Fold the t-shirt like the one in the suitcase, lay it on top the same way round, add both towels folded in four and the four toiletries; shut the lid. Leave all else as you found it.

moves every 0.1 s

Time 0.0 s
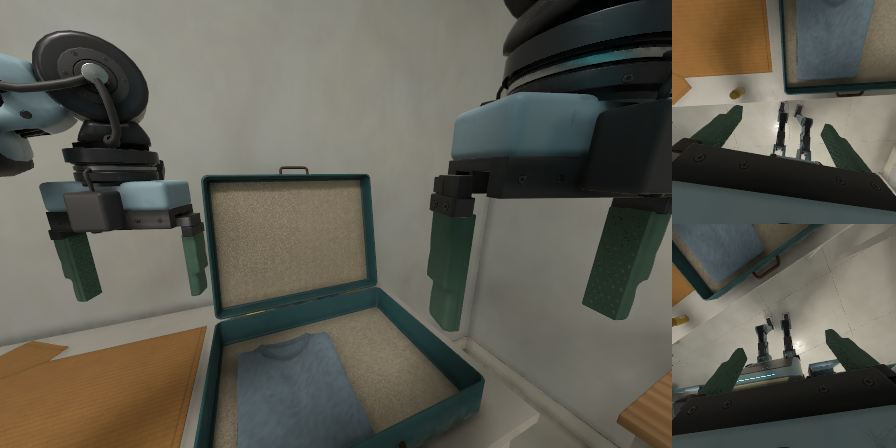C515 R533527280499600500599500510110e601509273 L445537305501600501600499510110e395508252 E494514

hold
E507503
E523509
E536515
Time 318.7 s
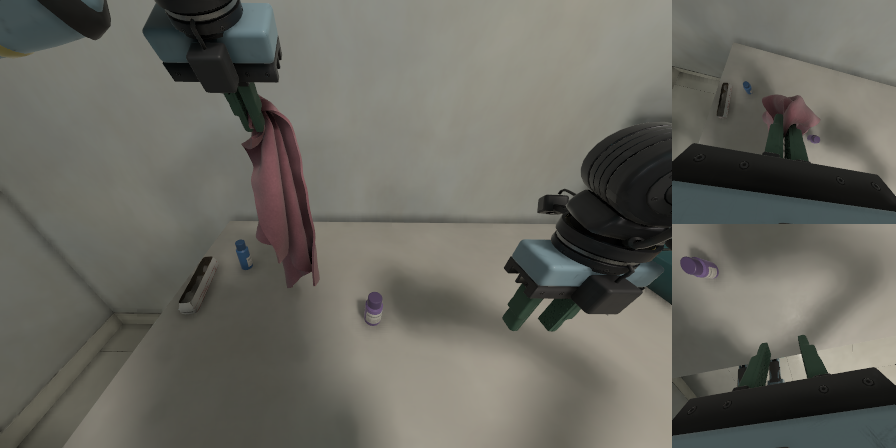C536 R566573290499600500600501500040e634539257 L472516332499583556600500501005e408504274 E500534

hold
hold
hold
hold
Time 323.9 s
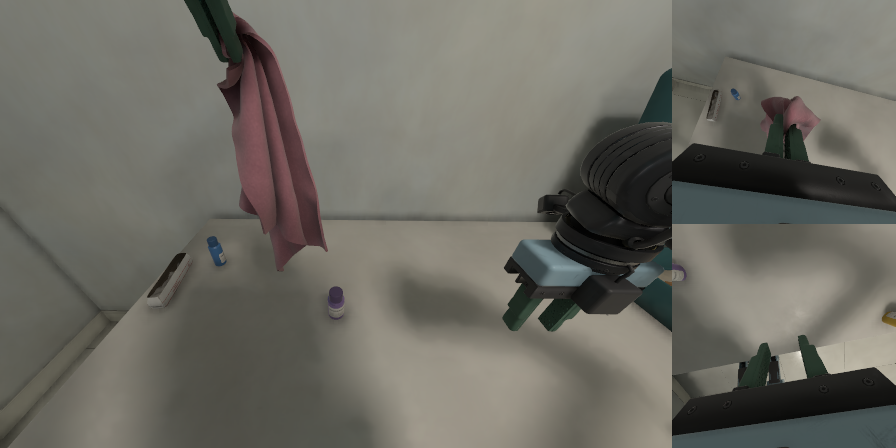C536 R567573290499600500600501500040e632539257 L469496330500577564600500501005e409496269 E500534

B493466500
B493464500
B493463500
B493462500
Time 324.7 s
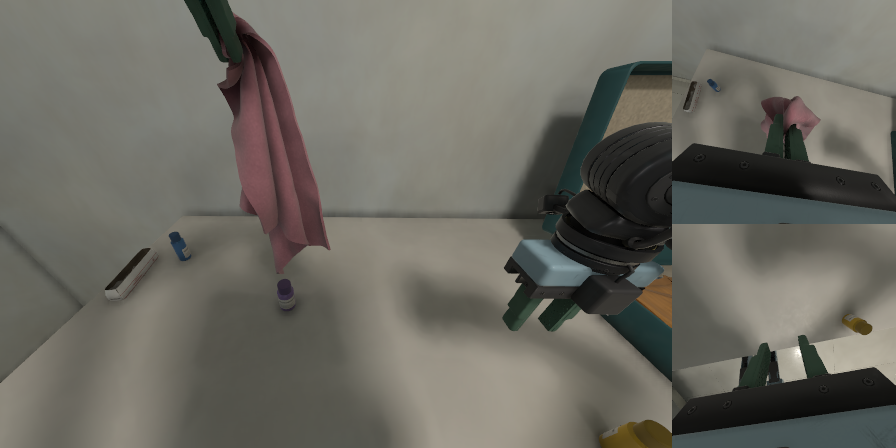C536 R566573290499600500600501500040e632539257 L469496330500577564600500501005e408496269 E500534

B493460500
B493461500
B493462500
B493462500
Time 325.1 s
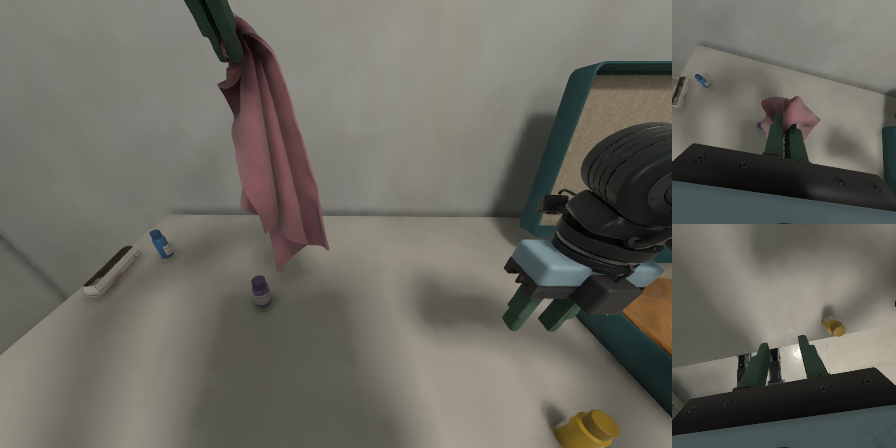C536 R566573290499600500600501500040e634539257 L469496330500577564600500501005e410496269 E500534

B493463501
B493465501
B494467500
B494468499
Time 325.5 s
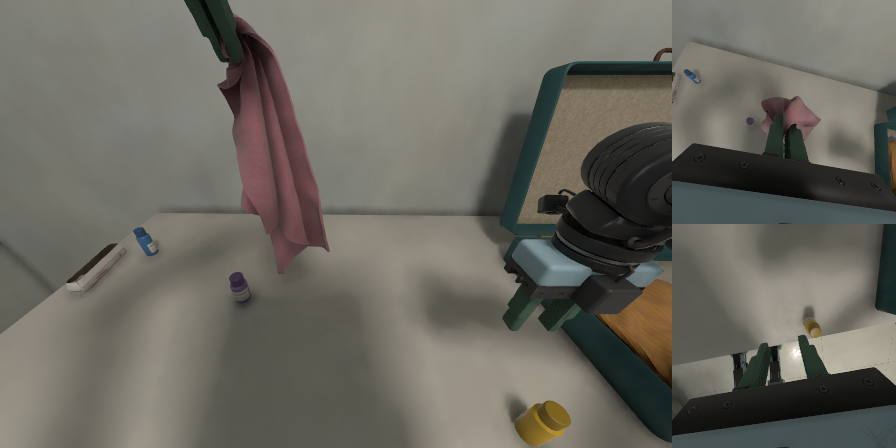C536 R566573290499600500600501500040e632539257 L469496330500577564600500501005e409496269 E500534

B495470500
B495472500
B495474500
B496477500
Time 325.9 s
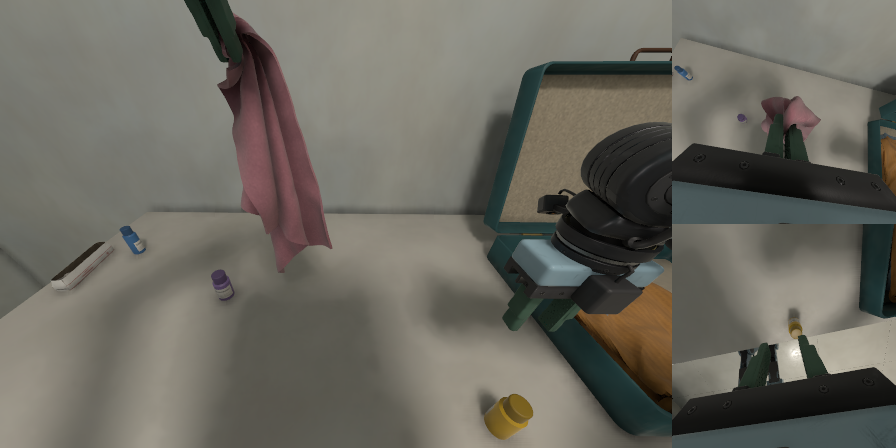C536 R566573290499600500600501500040e632539257 L469496330499577564600500501005e409496269 E500534

B496480500
B497483500
B497485500
B498488500
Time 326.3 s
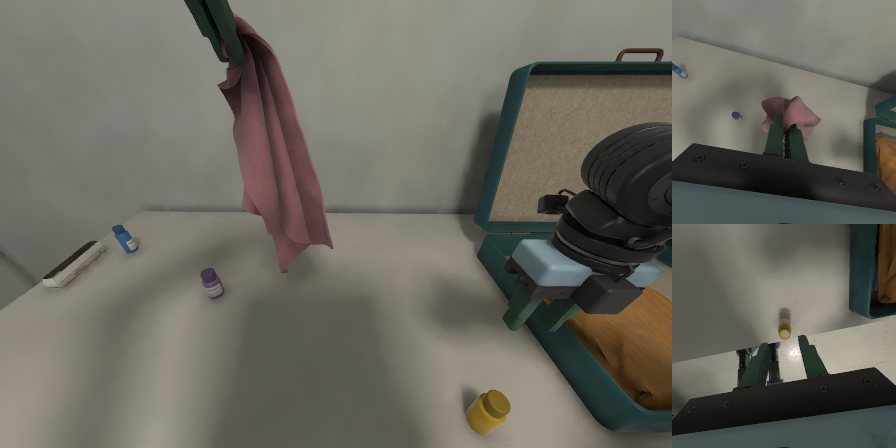C536 R566573290499600500600501500040e633539257 L469496330500577564600500501005e410496269 E500534

B498491500
B499494500
L499500500
hold
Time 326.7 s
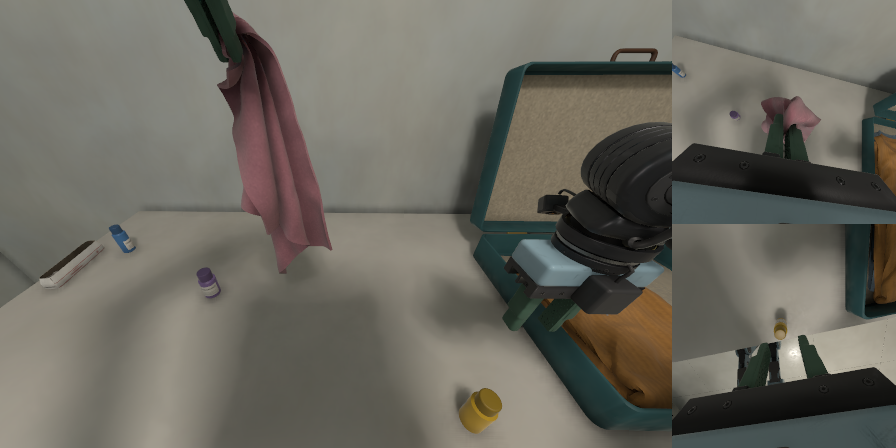C536 R566573290499600500600501501040e634539257 L469496330499577564600500501005e410496269 E500534

hold
hold
hold
R500500500
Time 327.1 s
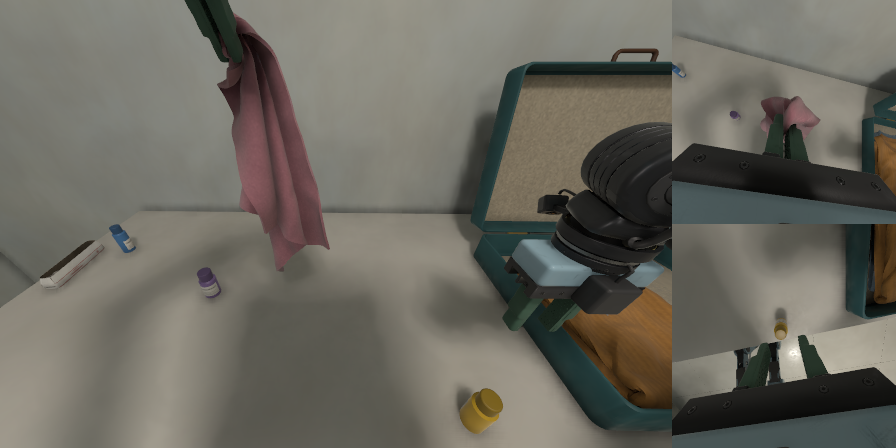C536 R566573290499600500600501500040e634539257 L469496330500577564600500501005e410496269 E500534

R496500504502497501500
R492501508504494502503
R487502512506491504500
R483502515508489505500
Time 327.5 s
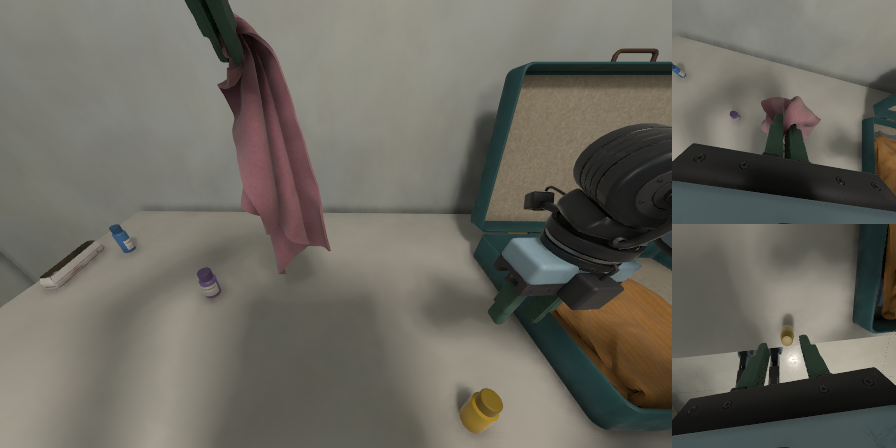C536 R562574294495600507599505511043e633540258 L469496330500577564600500501005e410496269 E500534

R482502516508488505500
R481502516508487505500
R481502517509487505500
R481502517509487505503
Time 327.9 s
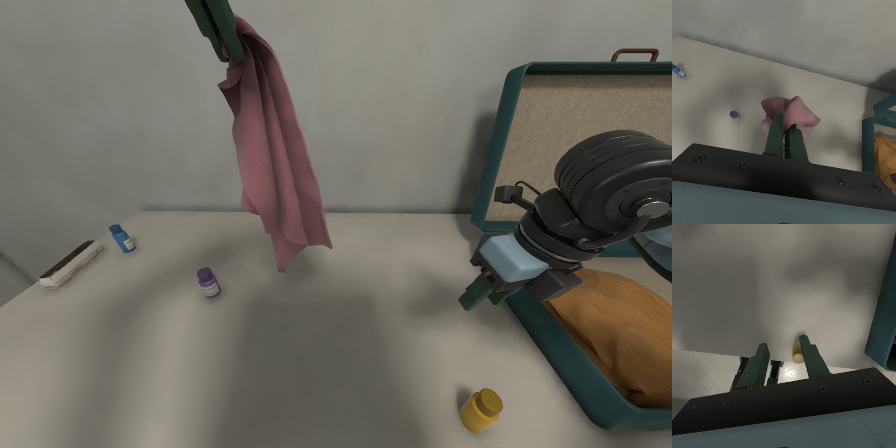C536 R555574300486598516596509528043e631542261 L469496330500577564600500501005e410496269 E500534

R481501516509487505500
R481501516509487505500
R481501516509488506500
R481501516508488506500e497504504
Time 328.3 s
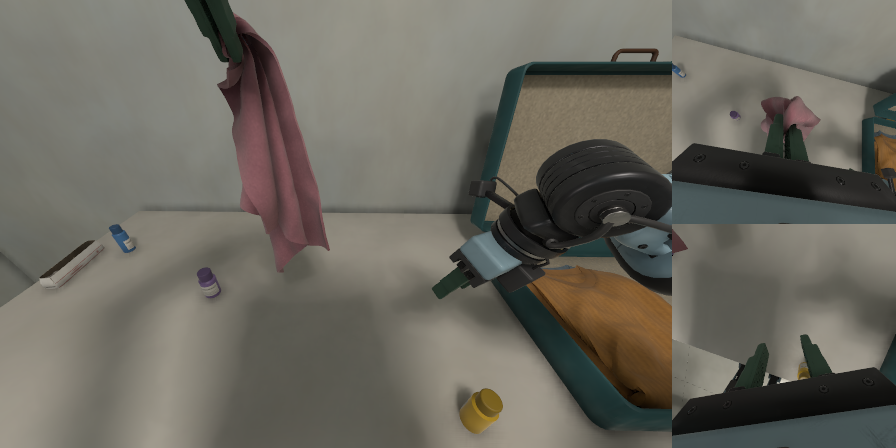C536 R547575307475594525588511547046e629544264 L469496330500577564600500501005e410496269 E500534

R481501516508487505500
R481501516509487505503
R481502515509487505500
R481502515509487505500
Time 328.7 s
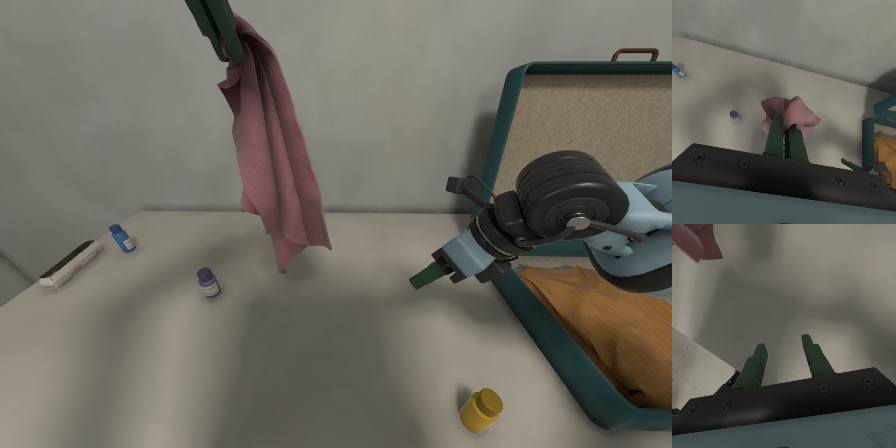C536 R537575314461587530574510566049e627547266 L469496330500577564600500501005e410496269 E500534

R481501515509488506500
R481501514508488506500
R485500512507490504500
R489500509505493503500
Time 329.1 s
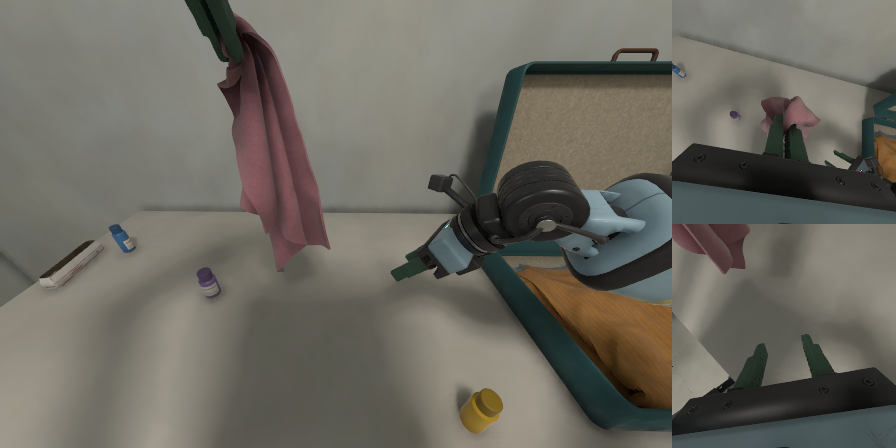C536 R530575319450580532562507578049e625550268 L469496330500577564600500501005e410496269 E500534

R494500505503496502500
hold
R500500499500500500500
hold
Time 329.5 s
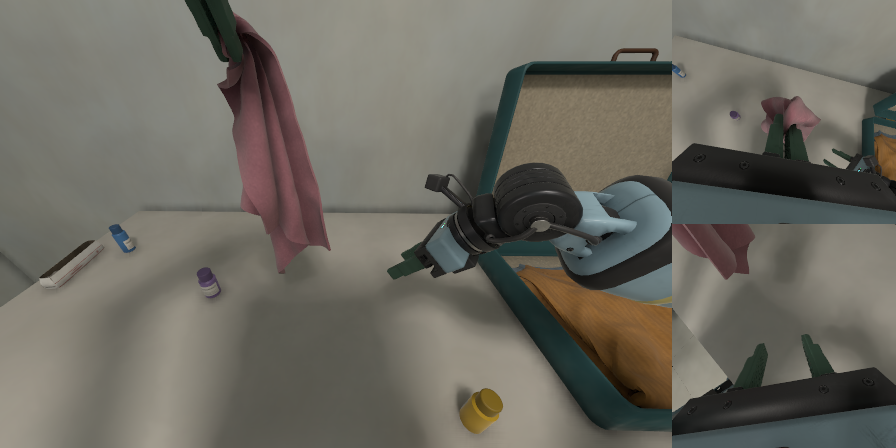C536 R529575320448579532560506580049e624551269 L469496330500577564600500501005e410496269 E500534

hold
hold
hold
hold
hold
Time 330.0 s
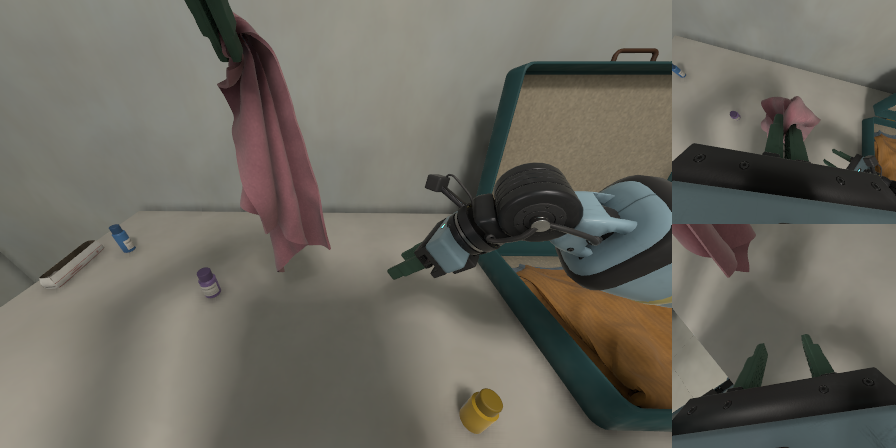C536 R529576320449579532560506580049e624551269 L469496330500577564600500501005e410496269 E500534

hold
hold
hold
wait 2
R500500501498503502500
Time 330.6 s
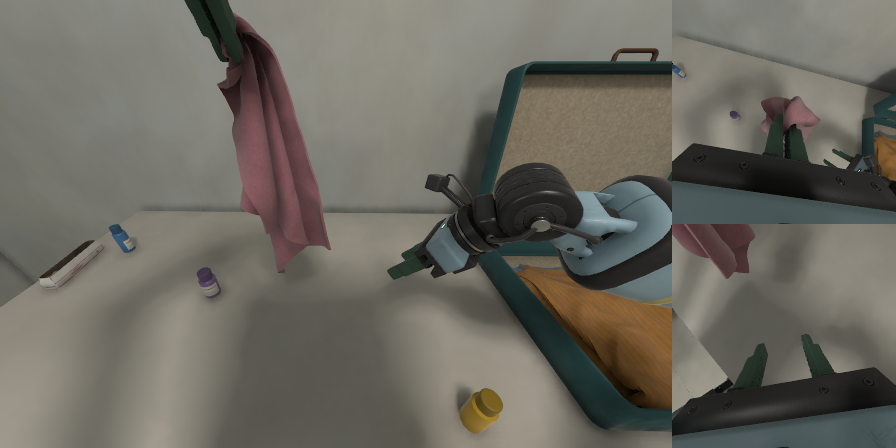C536 R529575320449579532560506580049e624551269 L469496330500577564600500501005e410496269 E500534

R500499501495506503500
R500499501492510505500
R500498502491513507500
R500499502490514508500
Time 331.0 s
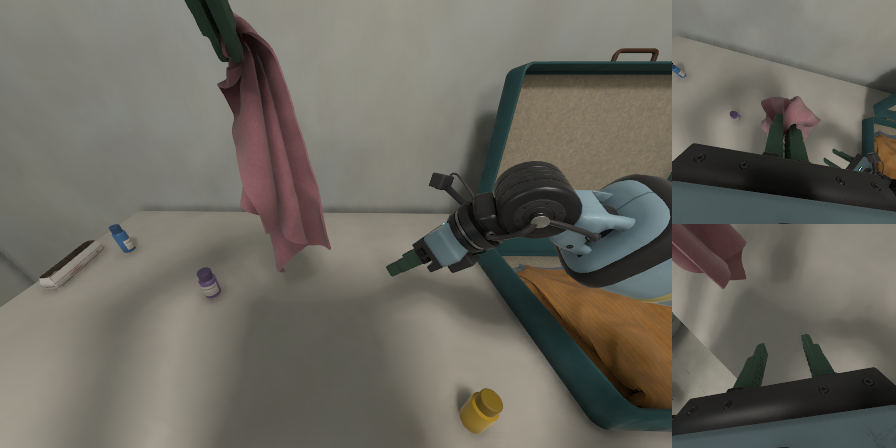C536 R529575321447579531569519570049e624552269 L469496330500577564600500501005e411496269 E500534

R500499502490514508500
R500499502489513508500e501498499
R499499502489513508500
R499498502490514507500
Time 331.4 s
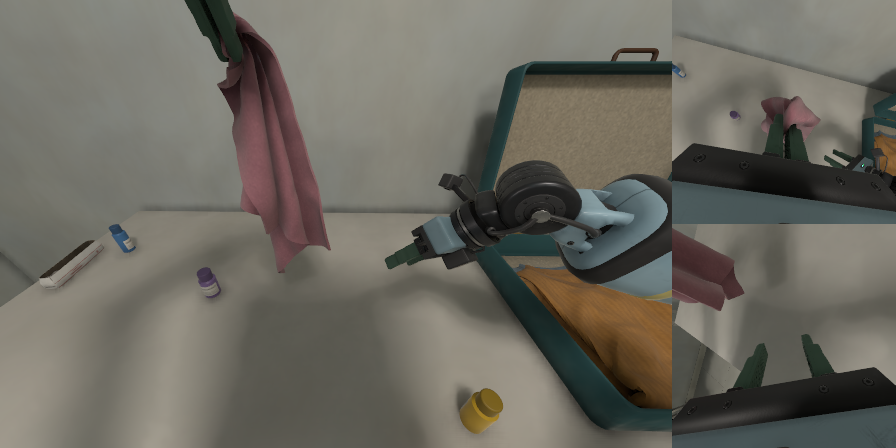C536 R529575322444578529578537550049e625551269 L469495330500577564600500501005e410496269 E500534

R499499502490514507500
R499499502490514508500
R499499502489514508500
R499499503489514507500
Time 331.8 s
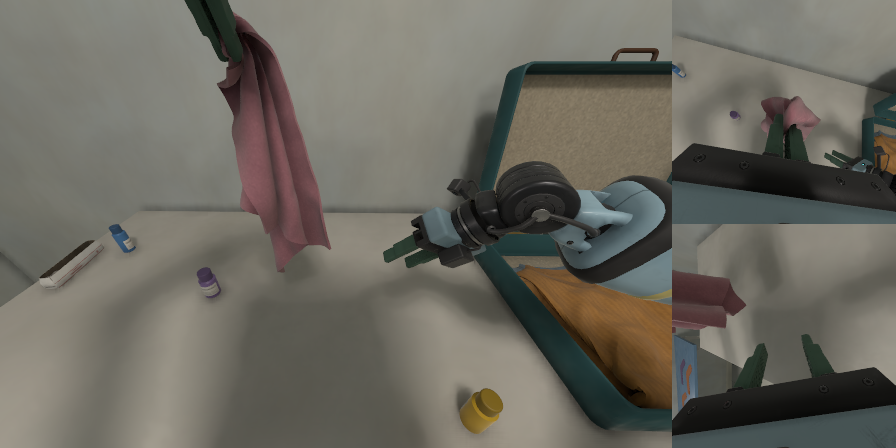C536 R528574322442576529581551529049e625552268 L469495330500577564600500501005e411496269 E500534

R499499503490513507500
R498499502490513508500
R499499502490514508500
R499500502490514508500
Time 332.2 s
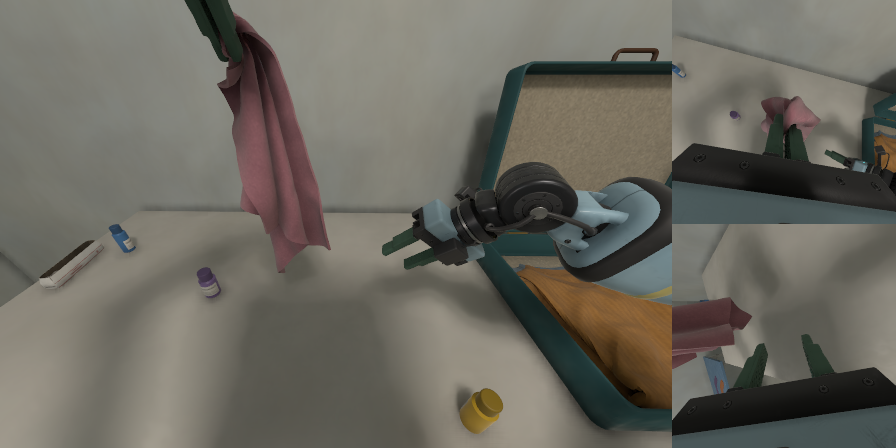C536 R528574323439574529577563500049e625553268 L469495330500577564600500501005e410496269 E500534

R498499502490514508500
R498499502489514507500
R498500502489513507500
R498500502489512508500
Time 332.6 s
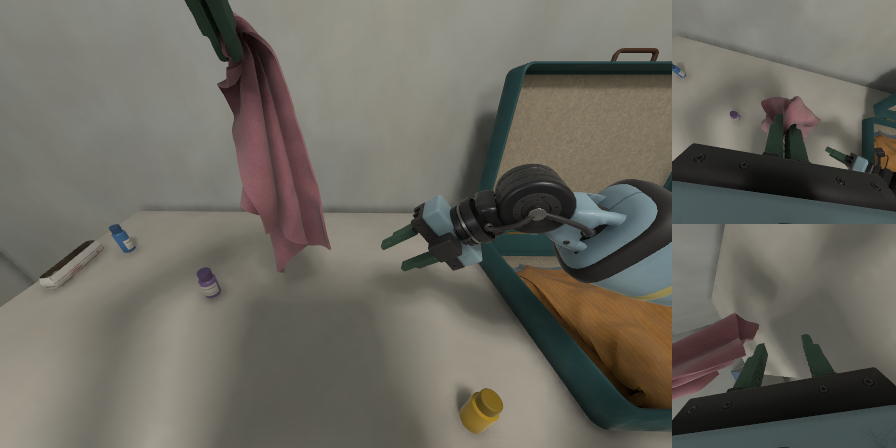C536 R527573324437572530567569474049e625554268 L469495330500577564600500501005e411496269 E500534

R498499502489512509500
R497499502489511510500
R496499502488510510500
R495499503487509511500e501502499
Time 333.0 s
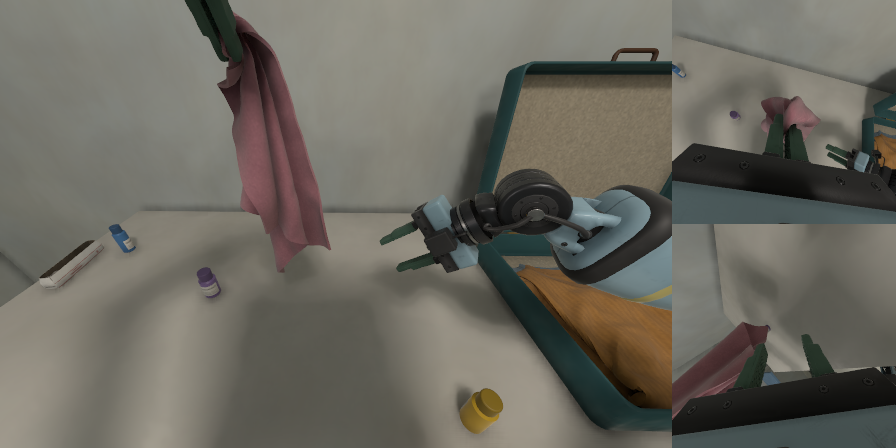C536 R526573325433568528551571452049e625556268 L469495330500577564600500501005e410496269 E500534

R493499503488508511500
R493499503488509511500
R493499502487509511500
R492499503488509511500
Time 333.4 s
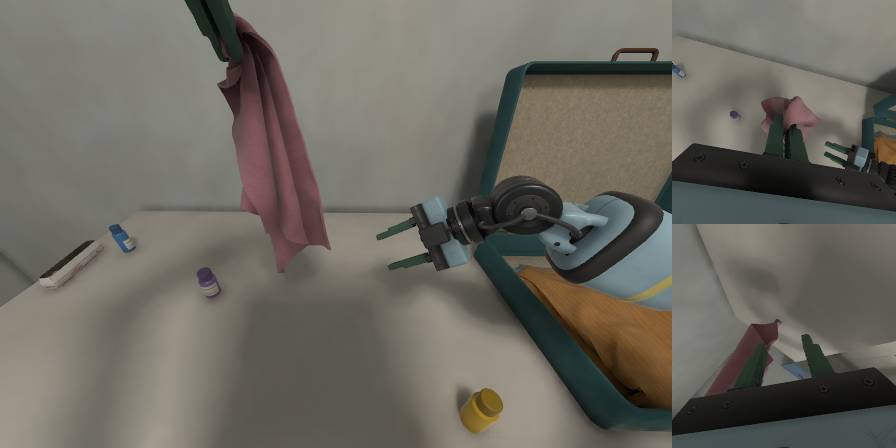C536 R523573326425562525532567433049e624558268 L469495330500577564600500501005e411496269 E500534

R491499504488509511500
R491499504488509511500
R490499504487509511500
R490499504487509511500
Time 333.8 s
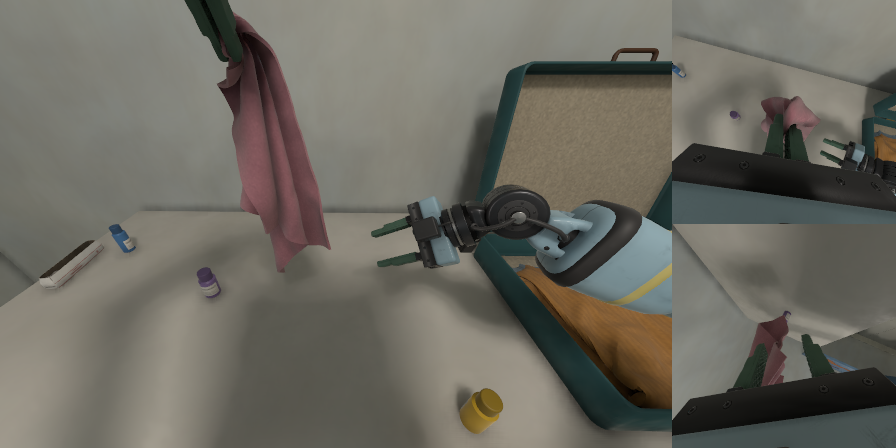C536 R519572328419554524512556418049e623561269 L469495330500577564600500501005e410496269 E500534

R490499505488509511500
R489499505488509511500
R488499505488509511500
R488499505488509510500
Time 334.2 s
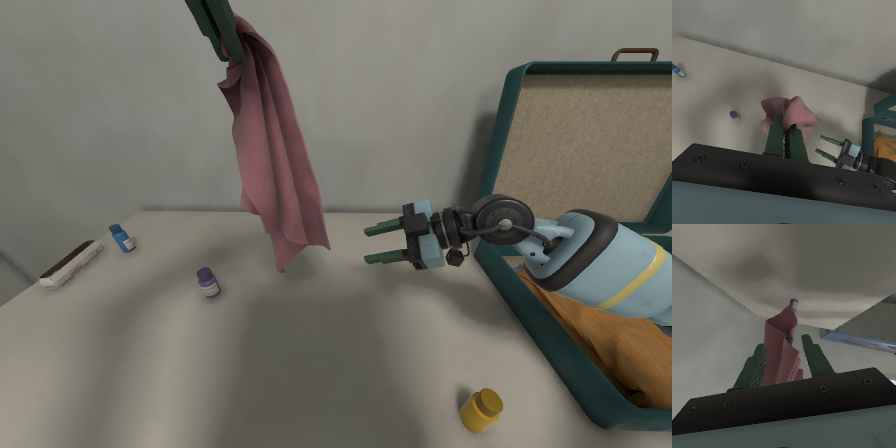C536 R514572330415545526493540408049e621563270 L469495330500577564600500501005e410496269 E500534

R488500505488509510500
R488500506487509511500
R488500506487509511500
R488499506488509511500
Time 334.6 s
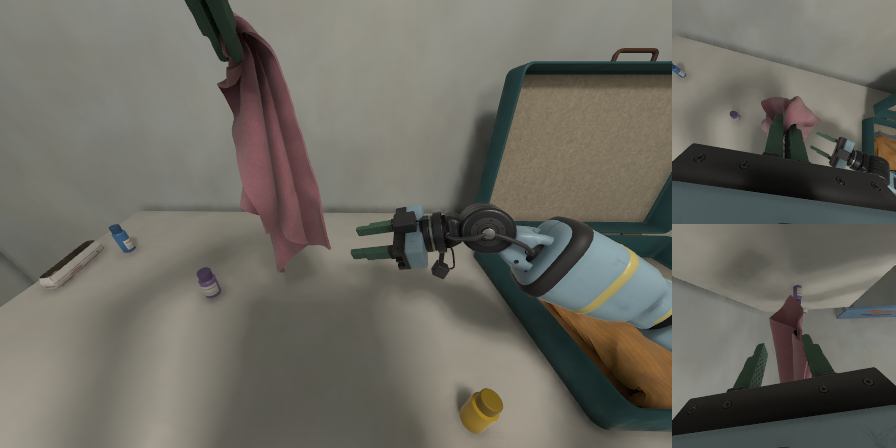C536 R509571333412537530476519405049e619566271 L469495330500577564600500501005e410496269 E500534

R488499506488509511500
R489500505490508509500
R492500504493506506500
hold
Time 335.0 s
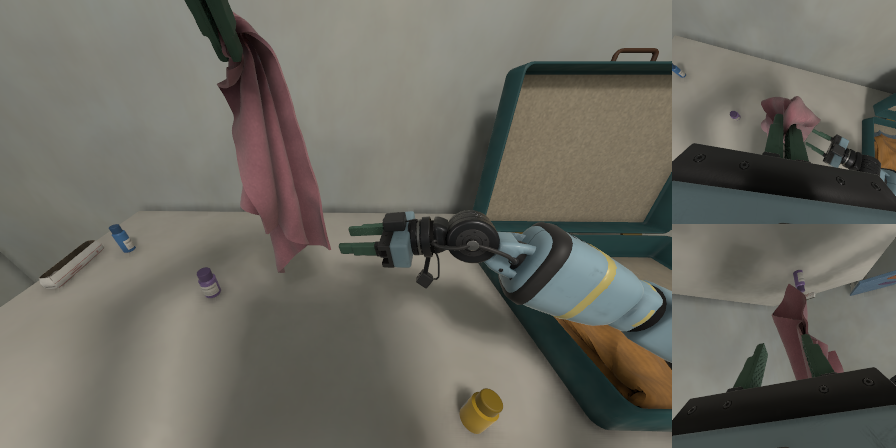C536 R504571335411530534464500407049e617567273 L469495330500577564600500501005e411496269 E500534

hold
hold
R500497494500502500500
R499493487501505501500
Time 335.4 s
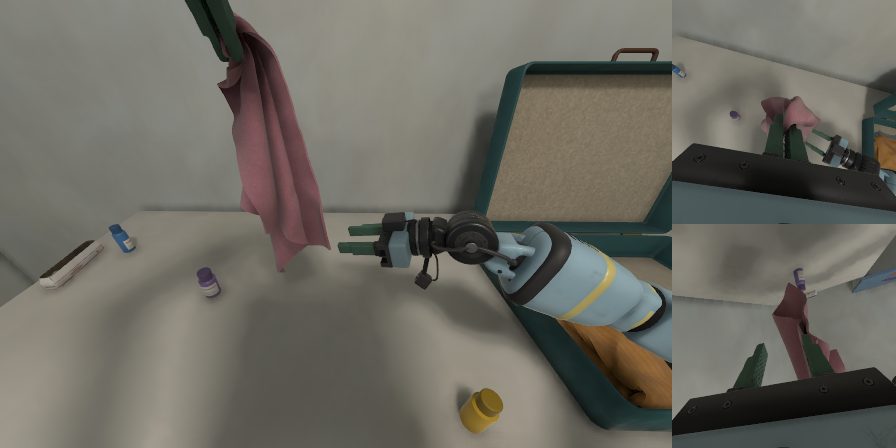C536 R504571334411530536463500407049e617567273 L469495330500577564600500501005e410496269 E500534

R498490481501508502500
R497489478501510502497e503511493
R497489479502511502500e498522494
R498490483502511502500e494523496
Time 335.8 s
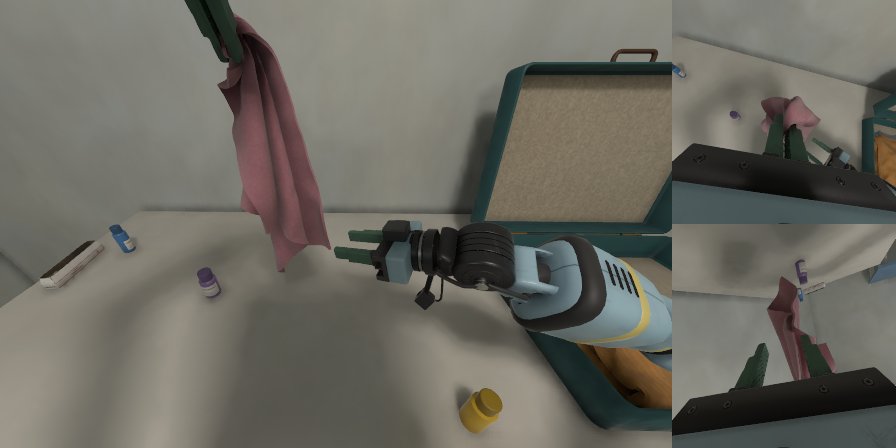C536 R503566325416527547451500413046e619571270 L469496330500577564600500501005e410496269 E500534

R498492487502511502500e491521499
R498494491502511503500e489520500
R498497496501509503500
R497498501501506502500
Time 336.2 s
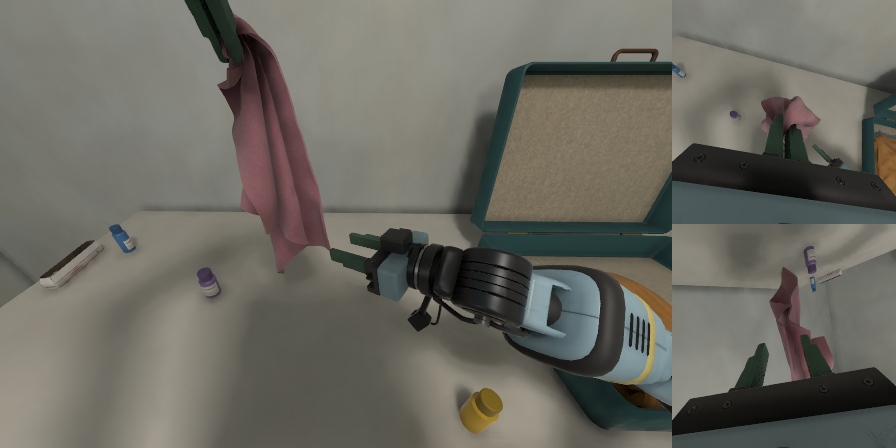C536 R502564320423522560438500421046e615579270 L469496330500577564600500501005e410496269 E500534

R493501505500503500500
R488503508
R483504513
R480506516
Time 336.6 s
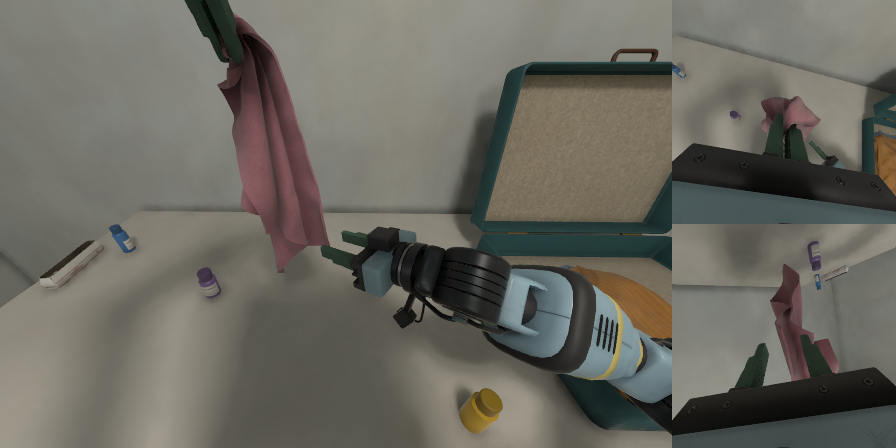C536 R498565324425522562436500423046e609581273 L469496330499577564600500501005e410496269 E500534

R482506516
R486505514
R493503509
hold
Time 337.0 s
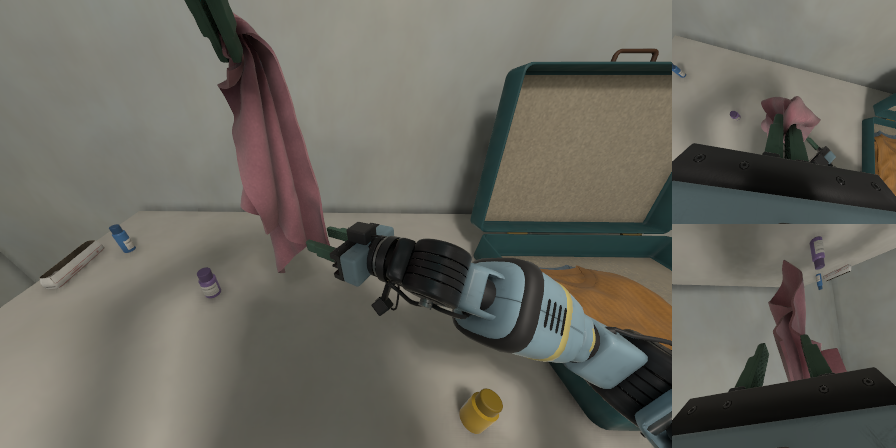C536 R491567330425522562436500423046e602583276 L469496330500577564600500501005e410496269 E500534

hold
R500500500
R500500500500500500460
R500500500500500500460
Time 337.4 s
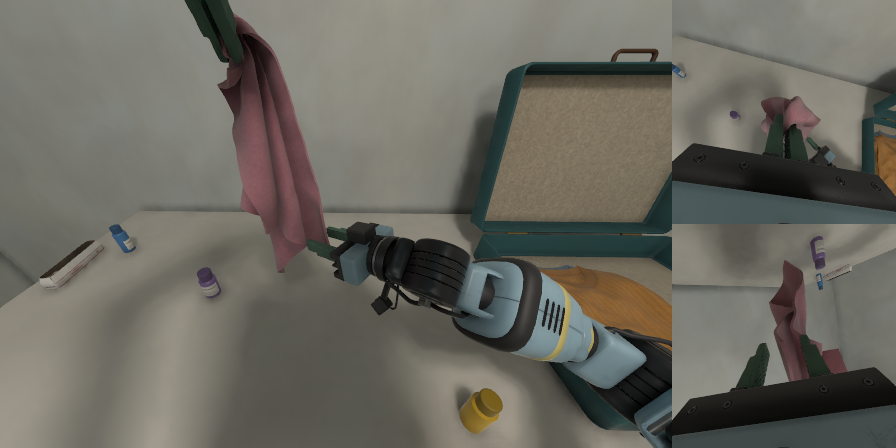C536 R491567330425522562436500423036e602583276 L469496330500577564600500501005e410496269 E500534

R500500500500500500460
R500500500500500500471
hold
hold
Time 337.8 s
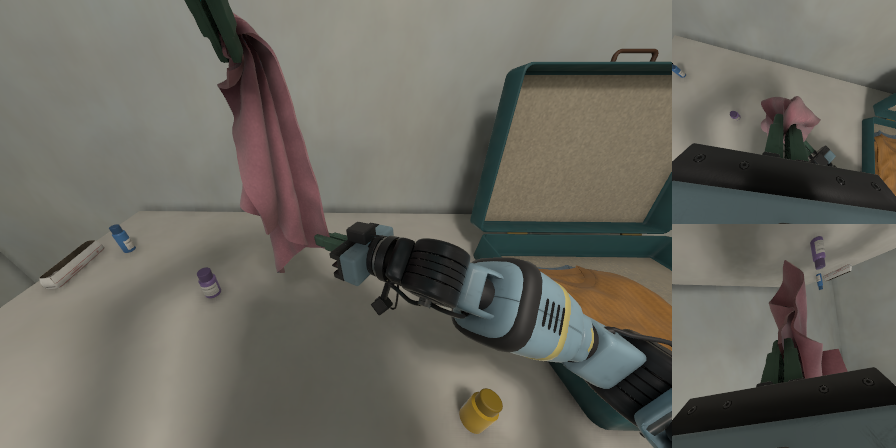C536 R491567330425522562436500423003e602583276 L469496330500577564600500501005e410496269 E500534

hold
hold
R507498500500500499500e508492499 L499501500499501500500
R515495500499499498500e516485498 L498503500498502501500
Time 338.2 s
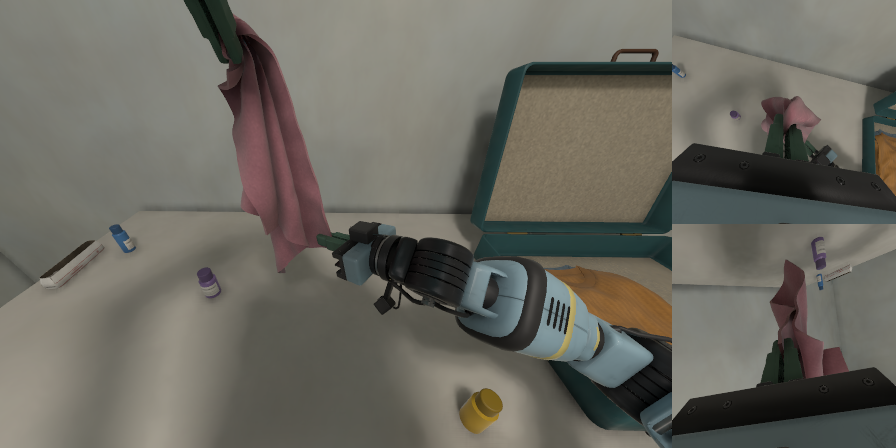C536 R494566330425523562436501423003e603582276 L469496330500577563600500499005e410496269 E500534

R523491499498498497500e524479495 L498506500496503502500
R528488499498498496500e527475493 L497508500495504503500
R530485500498497496500 L497508500495504503500
R528485500498497495500 L496509499495504503500
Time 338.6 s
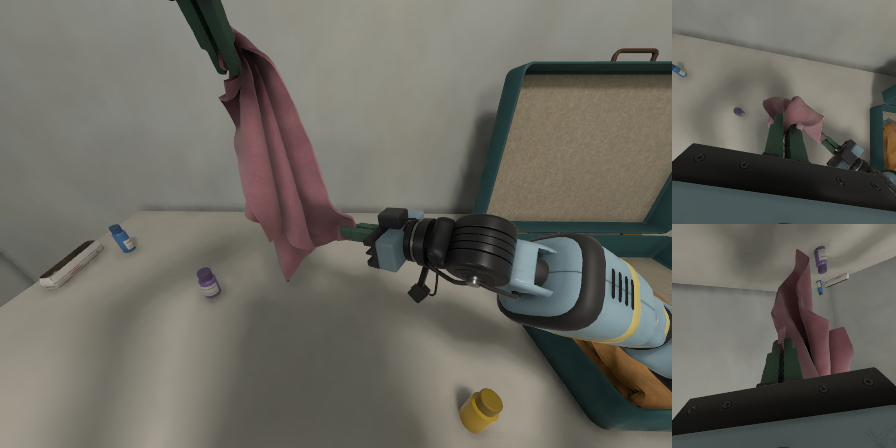C536 R504562330424528559439501421003e614572273 L468499330500581558600504494005e410497270 E500534

R527484500498497495500 L496510499495504503500
R525484500498497495500 L496511500495505503500
R523484500499495492500 L497512500495505504500
R522484500499493489500e511470495 L497512500495505504500
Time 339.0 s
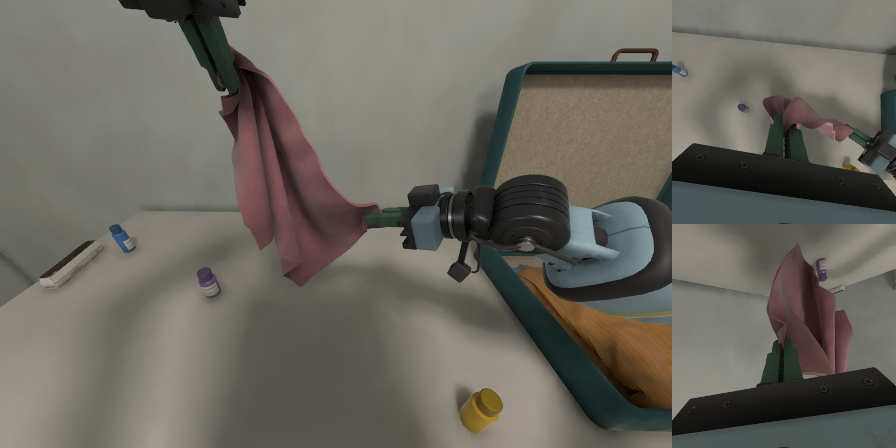C536 R516554330425538554444506417003e622561270 L466504330500586551599508486005e409499271 E500534

R521482500499491487500 L497512500495506503500
R520480499499490487500 L497513500495506503500
R519480499499490487500 L497515500495506503500
R518479499500491486500 L497515500495506503500
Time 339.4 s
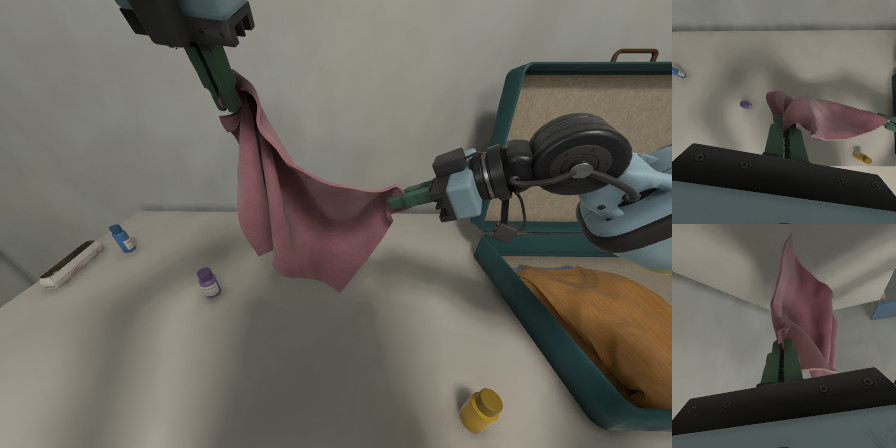C536 R525546331427553543458515411003e624551269 L465510330500589545597511477005e408502273 E500534

R516479499500491486500 L497514500495506503500
R514479498500491486500 L497514500495506503500
R513479499500492486500 L498513500496506502500
R512479499501493486500 L499512499497507500500
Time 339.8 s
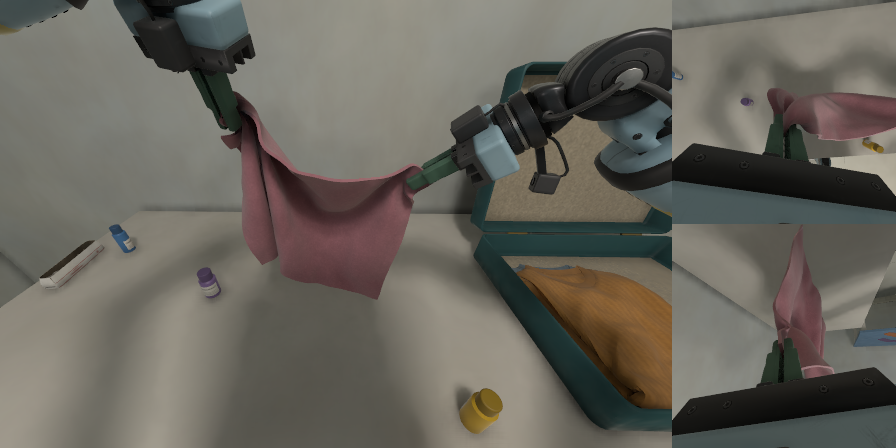C536 R530538330434566536471522407003e621542272 L464516330500592539594513469005e407505274 E500534

R511479499501494485500 L500511499498507499500
R510478500502495485500 L500511500498507498500
R509478500502495485500 L500511500498507498500
R508479500502496485500 L500510500498507498500
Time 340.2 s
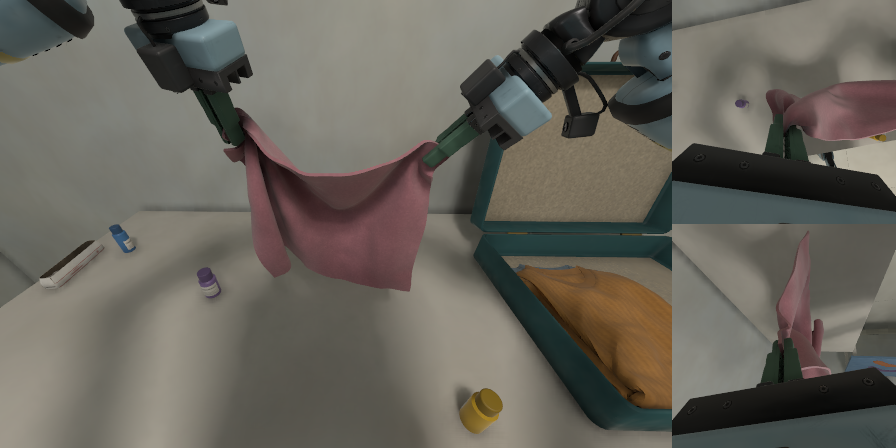C536 R535528330449579533486530406003e615531275 L464521330507593536590509458005e404509275 E500534

R505482499502496487500 L500508500499505498500
R503487499502497491500 L500506500499504499500
R502493500501499495500
hold
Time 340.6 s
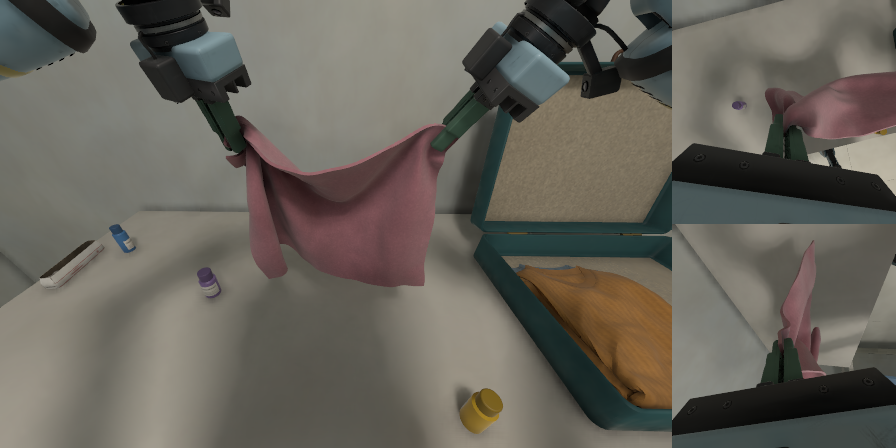C536 R536523330457584533492533406003e610524277 L464523330510593534588508454005e403511275 E500534

hold
hold
hold
hold
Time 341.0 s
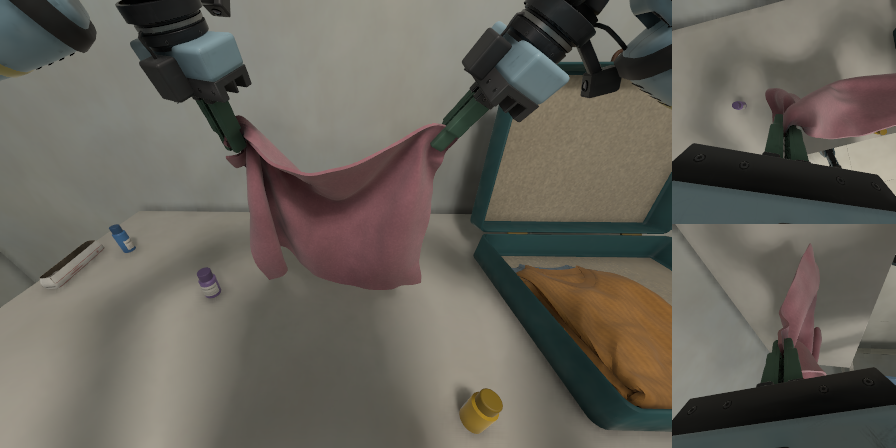C536 R536523330457584533492533406003e610524277 L464523330510593534588508454005e403511275 E500534

hold
R500500500500499500500
hold
hold
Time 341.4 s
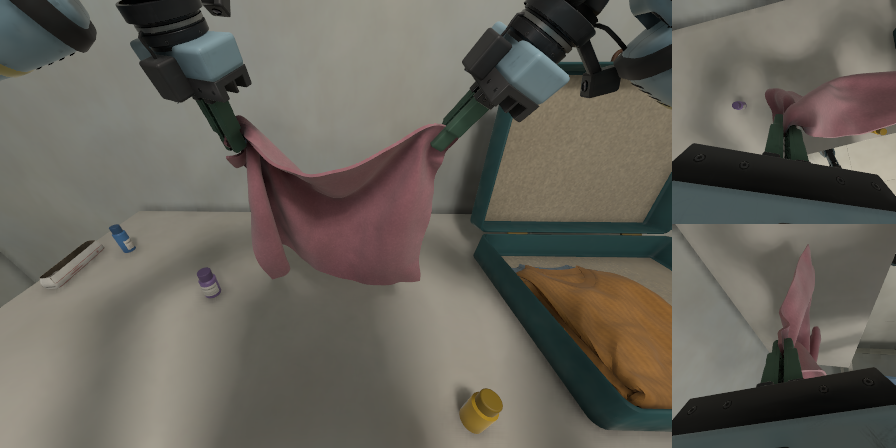C536 R536523330457584533493533406003e610524277 L464523330510593534588508454005e403511275 E500534

hold
hold
hold
hold
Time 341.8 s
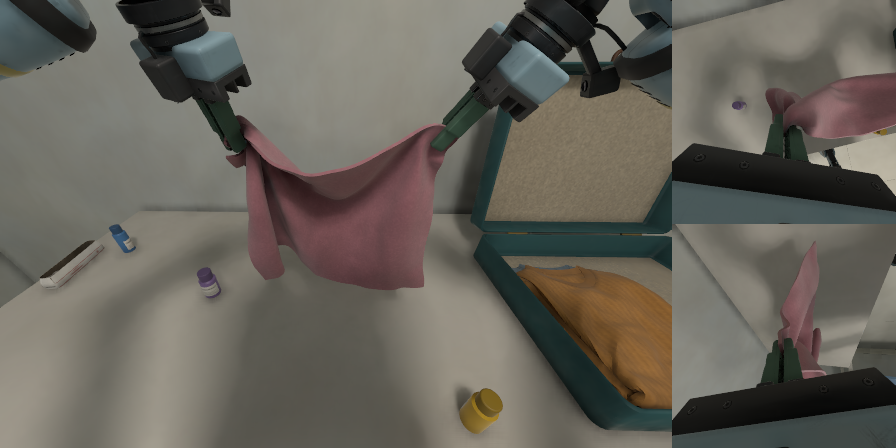C536 R536523330457584533493533406003e610524277 L464523330510593534588508454005e403511275 E500534

hold
hold
hold
hold
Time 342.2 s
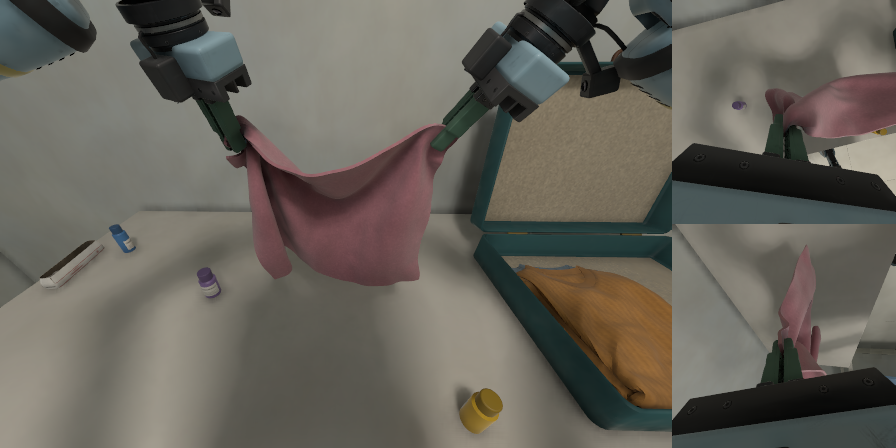C536 R536523330457584533493533406003e610524277 L464523330510593534588508454005e403511275 E500534

hold
hold
hold
hold
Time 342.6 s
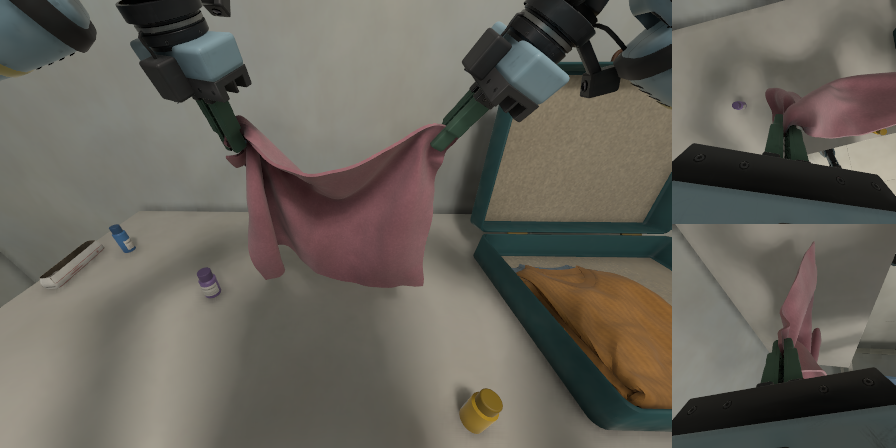C536 R536523330457584533493533406003e610524277 L464523330510593534588508454005e403511275 E500534

hold
hold
hold
hold
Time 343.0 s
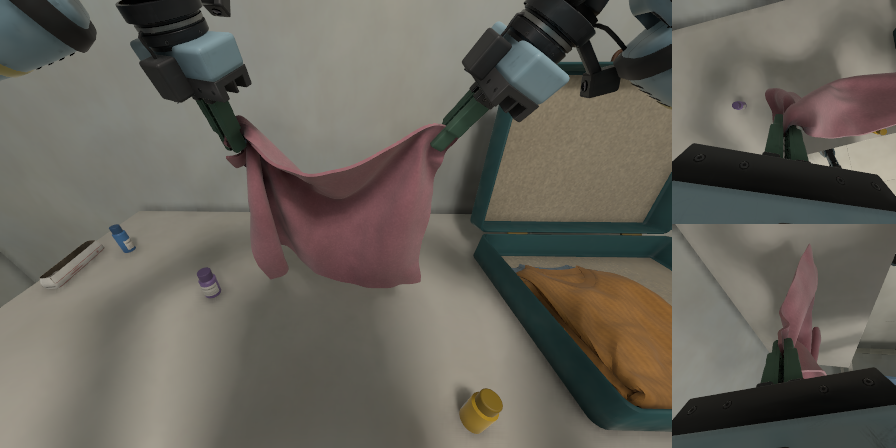C536 R536523330457584533493533406003e610524277 L464523330510593534588508454005e403511275 E500534

hold
hold
hold
hold
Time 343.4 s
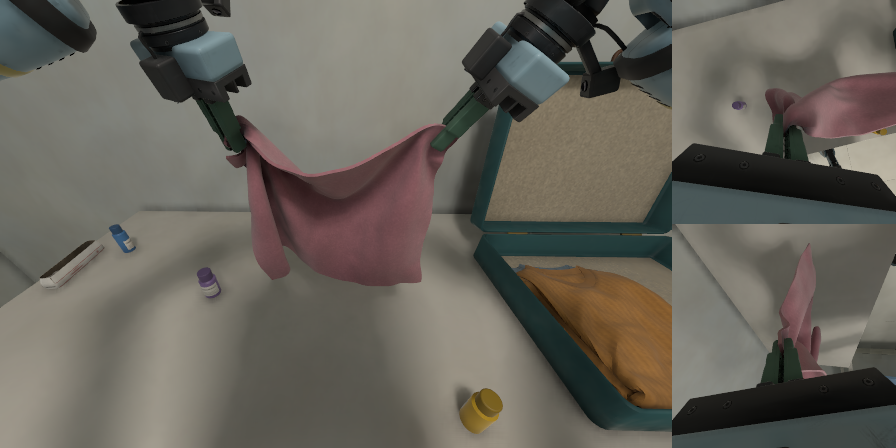C536 R536523330457584533493533406003e610524277 L464523330510593534588508454005e403511275 E500534

hold
hold
R500499500 L500501499
R497493500501500499500 L500507498499499498500
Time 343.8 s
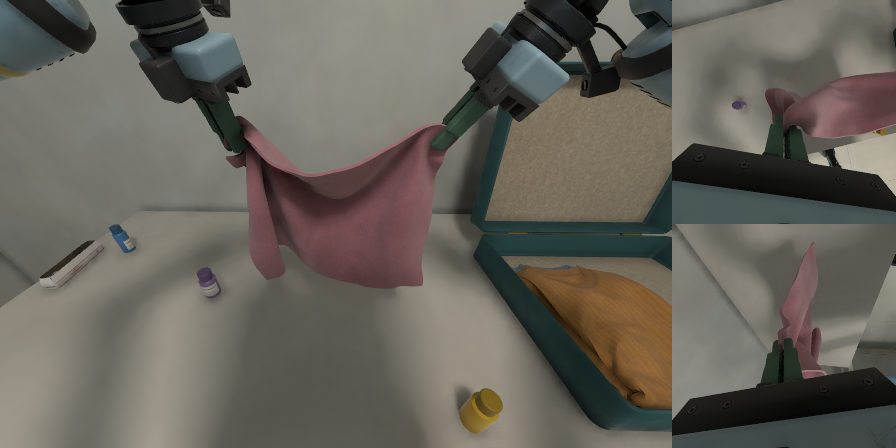C536 R536523330457584533493533406003e610524277 L464523330510593534589508454005e402511275 E500534

R494485499501501497500 L500513497498497496500
R490476499502501495500 L499521496497494494500
R487470500502501493500 L498527495496493492500
R486470500502501492500 L499531495496492492500
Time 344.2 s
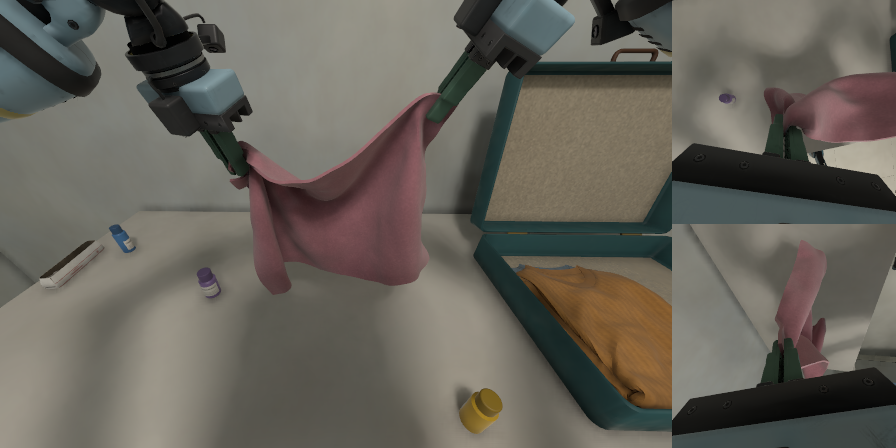C536 R532512330465586536494536407003e602516278 L464533328515594531593497462005e398517275 E500534

R487473500502502493500 L500531496496492492500e485515497
R488476499503502493500 L503531498496493491500e486516497
R489479499503501493500 L506530499497494490500
R488483500502501493500 L509531499498494491500
